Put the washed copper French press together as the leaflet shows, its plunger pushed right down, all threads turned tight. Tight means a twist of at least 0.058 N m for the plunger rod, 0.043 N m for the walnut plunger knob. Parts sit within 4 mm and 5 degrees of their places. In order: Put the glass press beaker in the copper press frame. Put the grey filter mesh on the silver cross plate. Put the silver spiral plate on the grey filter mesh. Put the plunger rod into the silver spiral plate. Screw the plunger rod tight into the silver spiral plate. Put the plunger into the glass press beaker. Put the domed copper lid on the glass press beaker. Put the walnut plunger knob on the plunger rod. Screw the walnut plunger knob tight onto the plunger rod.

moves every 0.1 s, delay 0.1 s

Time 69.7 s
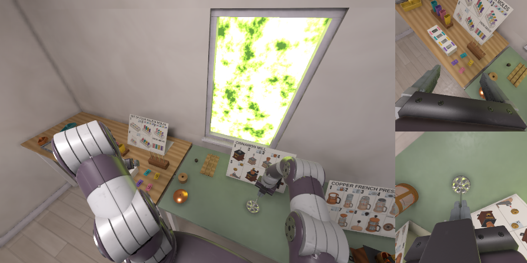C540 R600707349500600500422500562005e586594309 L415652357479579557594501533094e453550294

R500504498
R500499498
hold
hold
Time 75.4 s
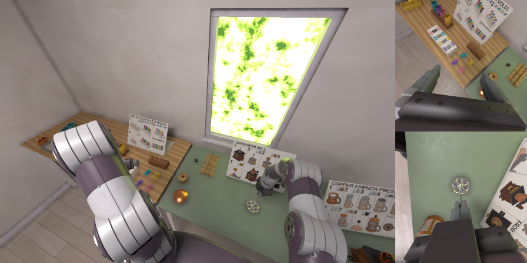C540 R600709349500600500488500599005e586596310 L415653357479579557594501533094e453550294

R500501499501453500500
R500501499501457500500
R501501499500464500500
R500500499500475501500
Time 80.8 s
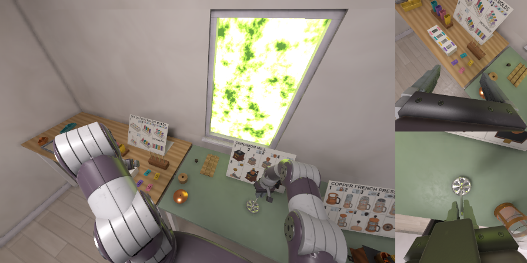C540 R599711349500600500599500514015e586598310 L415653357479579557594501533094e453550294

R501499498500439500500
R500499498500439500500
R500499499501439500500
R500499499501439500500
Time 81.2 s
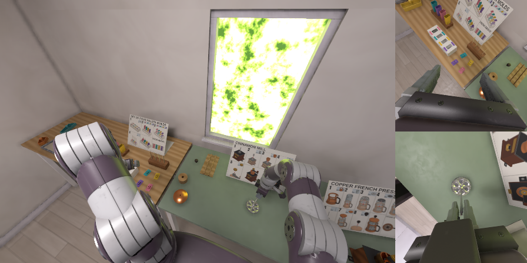C540 R599711349500600500551500586015e586598310 L415653357479579557594501533094e453550294

R500500499500440500500
R500500499500440500500
R501499499501439500500
R501499498501447500485
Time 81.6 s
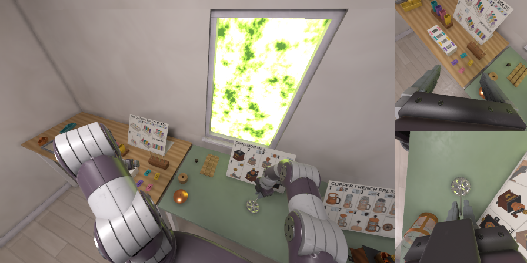C540 R599711349500600500465500594015e586598310 L415653357479579557594501533094e453550294

R500499498500488500500
R500500498500534500500
R500500499500557500500
R500500499500561500500
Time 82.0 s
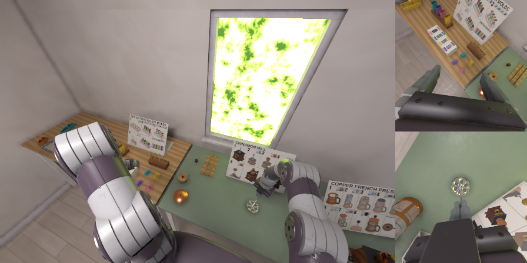C540 R599711349500600500457500590005e586598309 L415653357479579557594501533094e453550294

R500500499500560500500
R501501499500560500500
R501501499500561500500
R500501499500561500500
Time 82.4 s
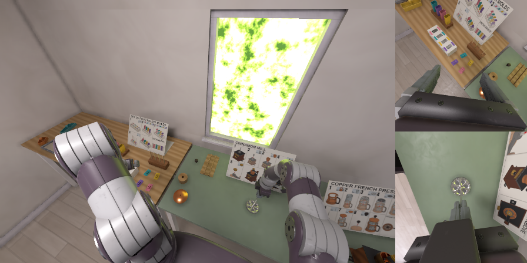C540 R599711349500600500543500590005e586598309 L415653357479579557594501533094e453550294

R500501499499561500500
R501501499500561501500
R501501499500561501500
R500501499500561500500
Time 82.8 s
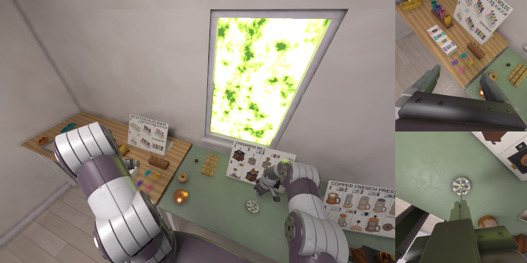C540 R599711349500600500597500523005e586598309 L415653357479579557594501533094e453551294

R500501499500561500500
R500501499500561500500
R501501499500561501500
R501501499500560501500
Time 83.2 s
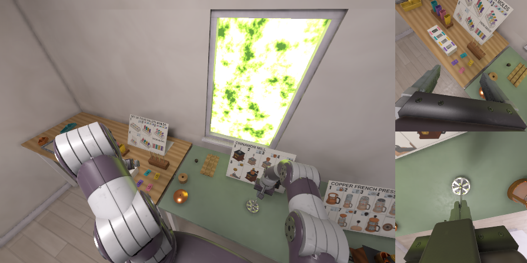C540 R599711349500600500585500448005e586598310 L415653357479579557594501533094e453550294

R500501499500560500500
R500501498500561500500
R500501498500561500500
R501501498500561501500
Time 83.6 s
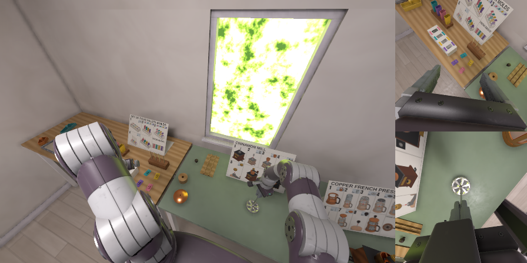C540 R599711349500600500503500400005e586598309 L415653357479579557594501533094e453550294

R501501499500561500500
R500501499500561500500
R500501498500560500500
R500501498500557500500
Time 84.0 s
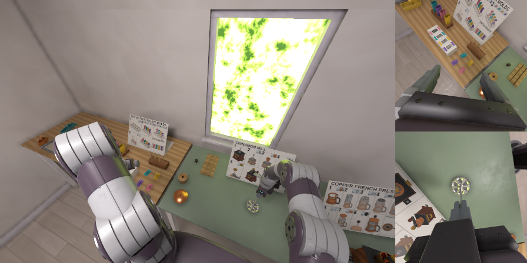C540 R599711349500600500424500435005e586598309 L415653357479579557594501533094e453550294

R501501498500536500500
R501501498500513500500
hold
R500501499500500500500
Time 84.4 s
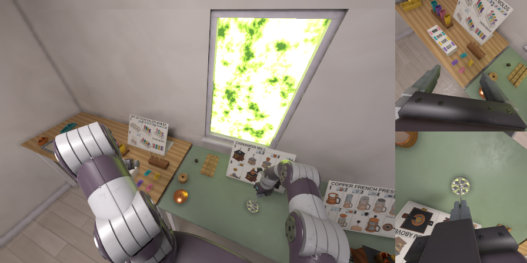C540 R599711349500600500404500473005e586598309 L415653357479579557594501533094e453550294

hold
R501501498500496501510
R501501498500475501500
R501500498500452501500
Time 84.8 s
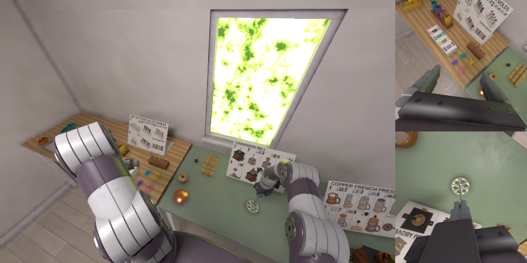C540 R599711349500600500404500472005e586598309 L415653357479579557594501533094e453550294

R501500498500440500500
R501500498500438500500
R501500499500438501500
R500499499500439501500
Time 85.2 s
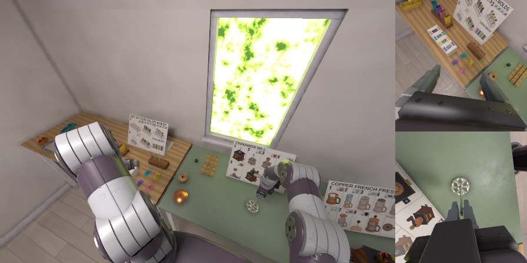C540 R599711349500600500462500408015e586598309 L415653357479579557594501533094e453550294

R500499499501440501500
R500499499501440501500
R501499498501440500500
R501500498501439500500
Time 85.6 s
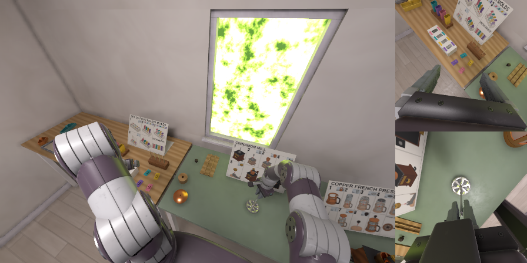C540 R599711349499600500547500412015e586598309 L415653357479579557594501533094e453550294

R500500498500439500500
R500499499500439500500
R500499499500439500500
R500499499501440500500
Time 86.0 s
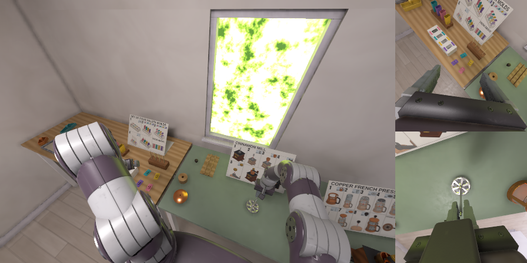C540 R599711349500600500598500481015e586599309 L415653357479579557594501533094e453550294

R500499499501439501500
R501499499500439500500
R501499498500440500500
R500499499501440500500
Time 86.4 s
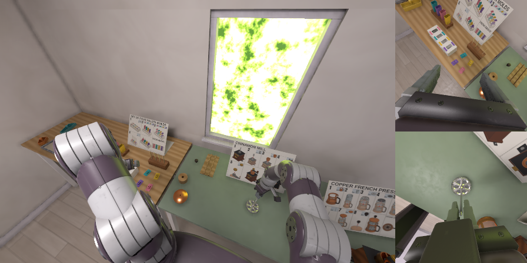C540 R599711349500600499576501565015e586599309 L415653357479579557594501533094e453550294

R500499499501439501500
R500499499501439500500
R501499499501439500500
R501499499501439500500
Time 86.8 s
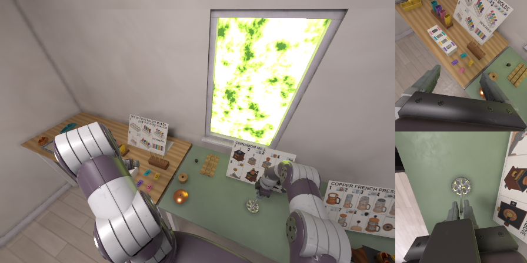C540 R599711349499600500509500600015e586599309 L415653357479579557594501533094e453550294

R501500498501439500500
R500500498501448500485
R500499499500489500500
R500499499500534500500
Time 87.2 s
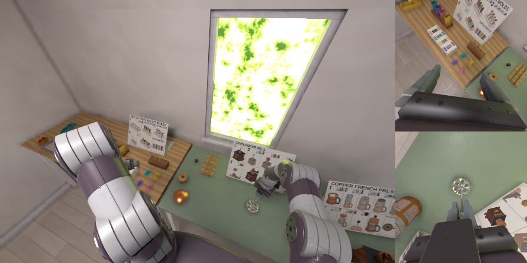C540 R599711349500600500431500572015e586599308 L415653357479579557594501533094e453550294

R501499499500556500500
R501499499499560500500
R500500499499561500500
R500500499500561500500
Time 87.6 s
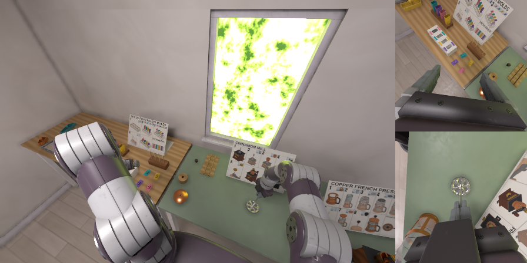C540 R599711349499600500500500600005e586599309 L415653357479579557594501533094e453550294

R500500498500561500500
R501500498499560500500
R501500499499561500500
R500500499499561500500
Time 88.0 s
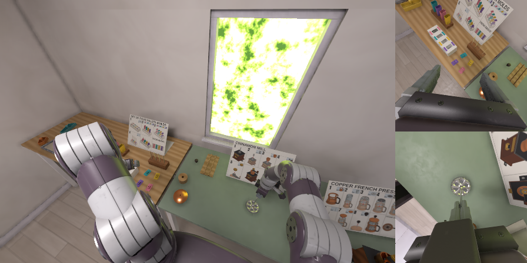C540 R599711349500600500570500571005e586599309 L415653357479579557594501533094e453550294

R500500498499561500500
R500501498499560500500
R501501498499561500500
R500501498499561500500
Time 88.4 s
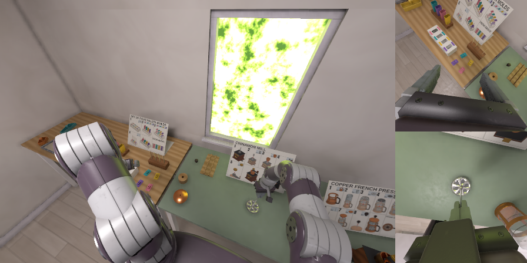C540 R599711349500600500600500490005e586599309 L415653357479579557594501533094e453550294

R500501499500561500500
R501501499500561500500
R501500499500560500500
R501501499500561500500
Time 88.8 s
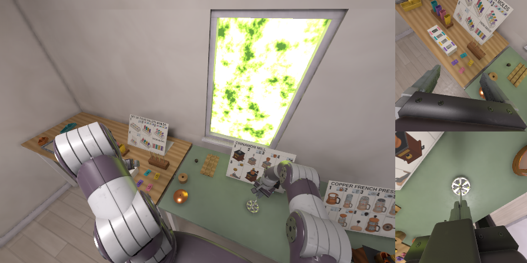C540 R599711349500600500555500416005e586599309 L415653357479579557594501533094e454550294

R501501499500561500500
R501501498500561500500
R501501498500560500500
R501501498499561500500
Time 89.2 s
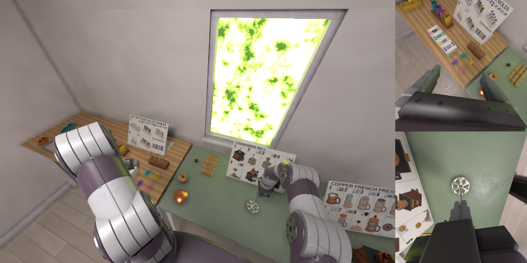C540 R599711349500600500470500405005e586599309 L415653357479579557594501533094e453550294

R501501498499560500500
R500501498499556500500
R500501498500536500500
R500501498500514500500
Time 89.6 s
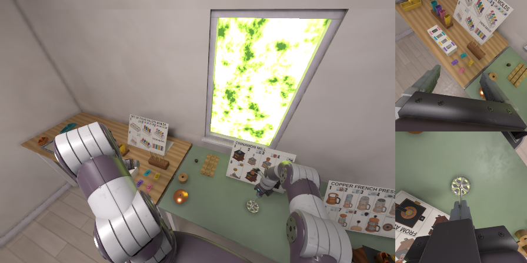C540 R599711349499600500405499468005e586599308 L415653357479579557594501533094e453550294

hold
hold
R501500498500475500510
R501499498500450500500
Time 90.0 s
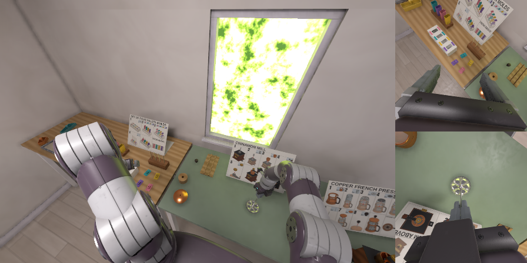C540 R599711349500600500404500473005e586599308 L415653357479579557594501533094e453550294

R500499499500439500500
R500499499500439501500e501500502
R500499499500439501500
R500499499500439500500
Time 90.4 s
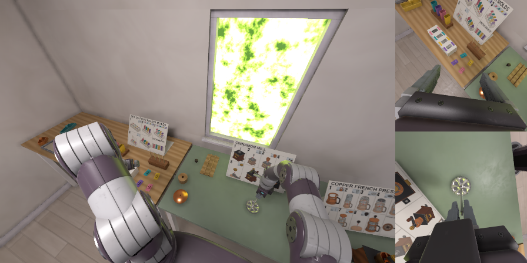C540 R599712349500600499461499408015e586599309 L415654357479579557594501533094e453551294

R500500498501439500500
R500500498501439501500
R501499498500439501500
R501499499500440500500
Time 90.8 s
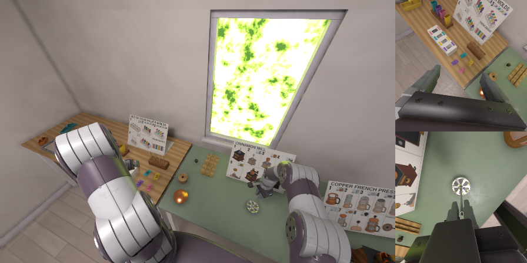C540 R599712349500600500538500407015e586599309 L415654357479579557594501533094e453551294

R501499499500440500500
R500499499500440500500
R500499499500439500500
R500499499500439501500
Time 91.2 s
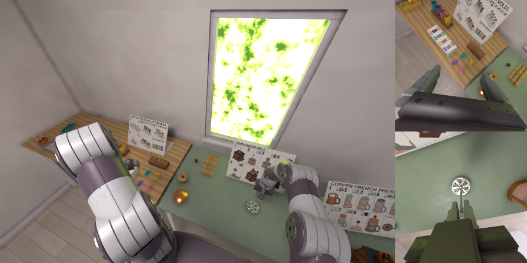C540 R599712349500600500598500481015e586600309 L415654357479579557594501533094e453551294

R500499499500439501500
R501499499501439500500
R501500499501439500500
R500499499501439500500
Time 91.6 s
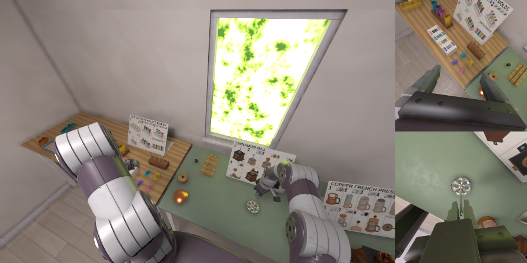C540 R599712349500600500583500556015e586600309 L415654357479579557594501533094e453551294

R500499498500440501500
R500499498500440500500
R501499499501439500500
R501499499501439500500
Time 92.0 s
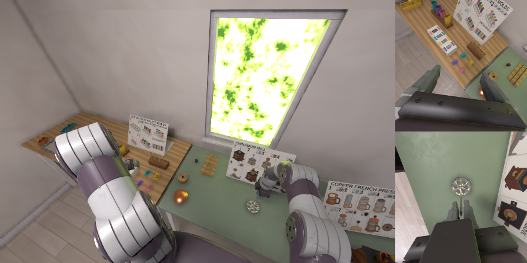C540 R599712349500600499509501600015e586600309 L415654357479579557594501533094e453551294

R501499499500439501500
R500499499500448501485
R500500499500489500500
R500500498500533499500
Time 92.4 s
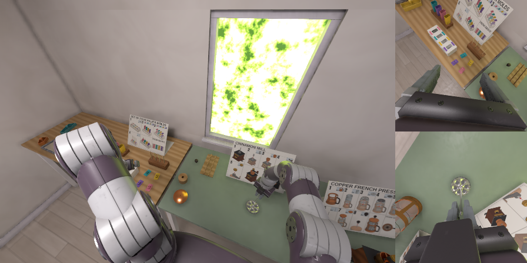C540 R599712349500600499429500571005e586600309 L415654357479579557594501533094e453551294

R500500498500556499500
R500500499500561500500
R501500499500561500500
R501501499500561500500
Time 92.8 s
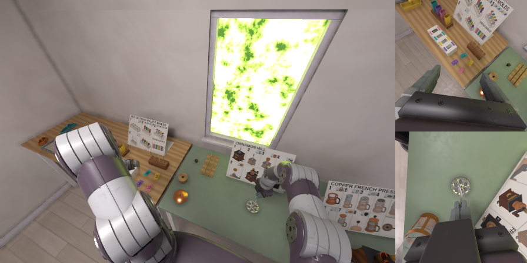C540 R599712349500600500500500600005e586600309 L415654357479579557594501533094e453551294

R501501499500561499500
R500501499499561499500
R500501499499560500500
R500501499500560500500
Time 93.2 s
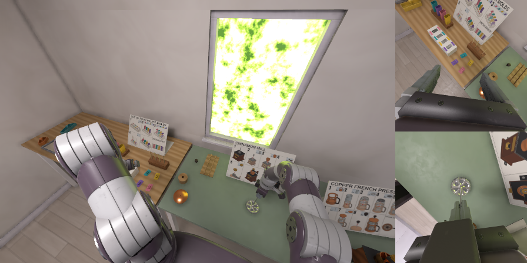C540 R599712349500600499578500562005e586600309 L415654357479579557594501533094e453551294

R500501499500560500500
R501501499500561500500e501499503 Le500501500
R501501499500561500500
R501502499500561500500
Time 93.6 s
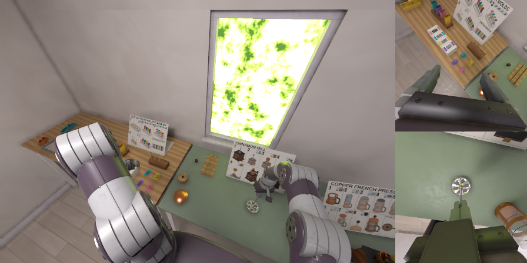C540 R599712349500600500600500490005e586600309 L415654357479579557594501533094e453551294

R500501499500561500500
R500502498500561500500
R501501499500560500500
R501501499499561500500
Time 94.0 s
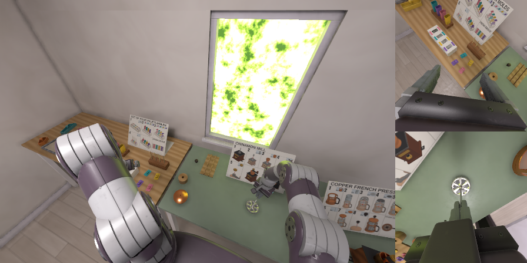C540 R599712349500600500555500416005e586600309 L415654357479579557594501533094e453551294

R501501499499561500500
R500502498500561500500
R500502498500561499500
R501502498500560500500
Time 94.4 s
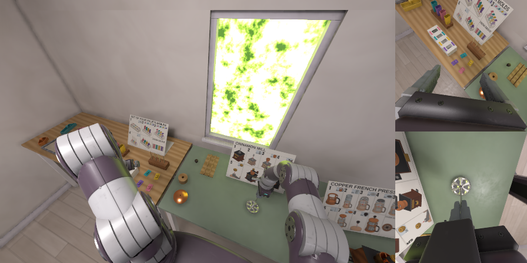C540 R599712349500600500459500409005e586600309 L415654357479579557594501533094e453551294

R501501498500561500500
R501501498500557500500
R501501498500536500500
hold
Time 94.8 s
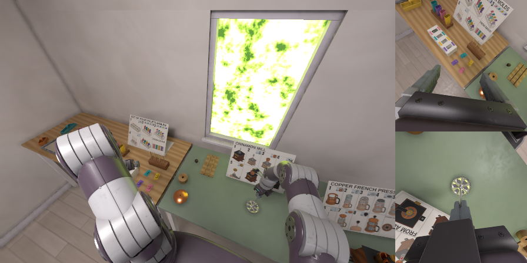C540 R599713349500600500405500469005e586600309 L415654357479579557594501533094e453551294

R500501498500502500500
hold
hold
R501501498500475501510
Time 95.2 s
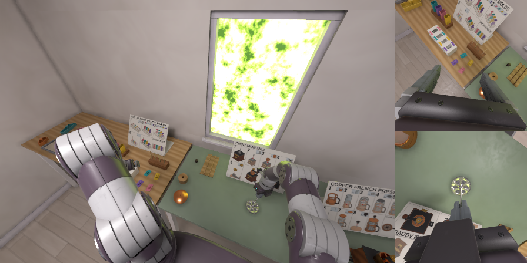C540 R599713349500600500404500474005e586600309 L415654357479579557594501533094e453551294

R501500497500450501500
R501500497501439501500
R500499499501438501500
R500499499500439500500
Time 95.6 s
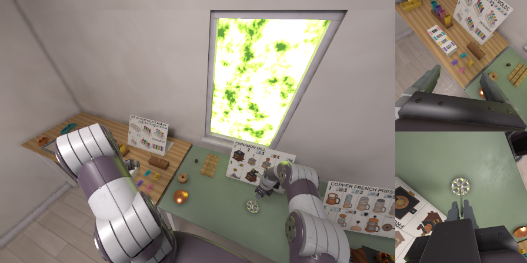C540 R599713349499600500442500419015e586600309 L415654357479579557594501533094e453551294

R500499498500439500500
R500499498501439500500
R500499499501439501500
R500499499500439501500
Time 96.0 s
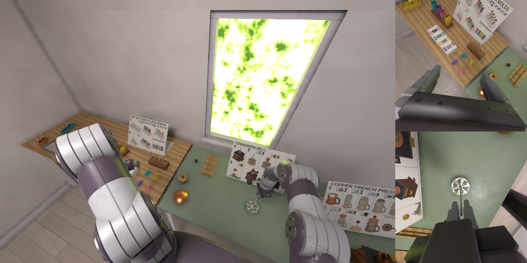C540 R599713349500600500527500404015e586600309 L415654357479579557594501533094e453551294

R501499499500439500500
R501500498500440500500
R500499499500439500500
R500499499501439500500
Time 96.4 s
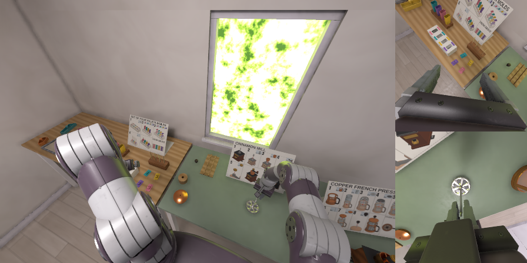C540 R599713349500600500587500450015e586600309 L415654357479579557594501533094e453551294

R500499499501440501500
R501500498500440501500
R501499498500439500500
R501499499501439500500
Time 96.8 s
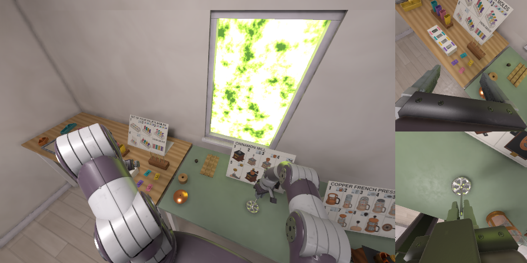C540 R599713349499600499589501546015e586600309 L415654357479579557594501533094e453551294

R500499499501439500500
R500499499501440500500
R500499499501439500500
R500499499500440500500
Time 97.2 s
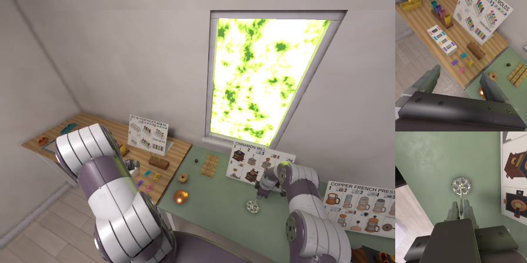C540 R599713349500600500520500598015e586600308 L415654357479579557594501533094e453551294

R500499499500439500500
R501500499501439501500
R501500498501447501485
R500499498500489500500
